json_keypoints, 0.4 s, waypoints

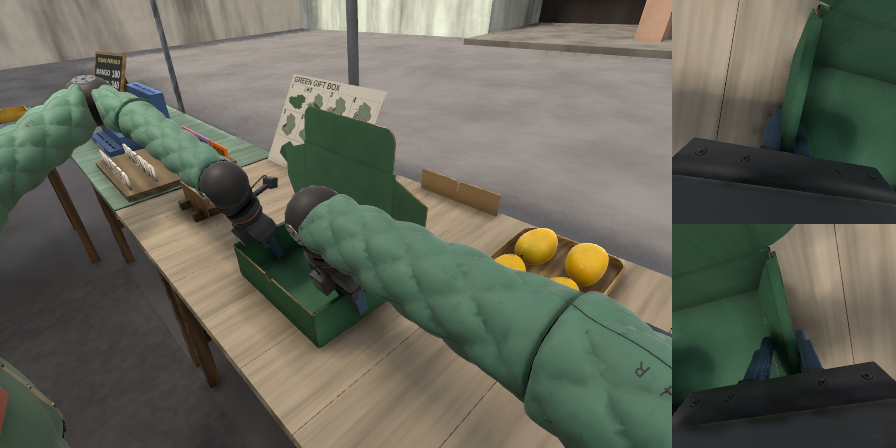R 622 -113 41, 29 0 -96, -1 -100 0, 33. L 620 137 20, 39 0 -92, 0 -100 0, 9. Base. Camera 298 -484 513, 53 66 -53, 76 -65 -5
{"right": {"points": [587.2, -112.4, 155.5, 622.4, -86.3, 40.7, 621.9, -139.0, 40.6]}, "left": {"points": [573.8, 137.3, 130.7, 620.1, 122.3, 20.1, 620.2, 151.5, 20.0]}, "base": [0.0, 0.0, 0.000]}

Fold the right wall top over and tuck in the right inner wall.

{"right": {"points": [575.2, -120.4, 141.6, 625.7, -110.9, 32.6, 625.5, -130.9, 32.7]}, "left": {"points": [571.2, 137.4, 115.0, 621.6, 127.5, 6.1, 621.7, 147.5, 6.2]}, "base": [0.0, 0.1, 0.001]}
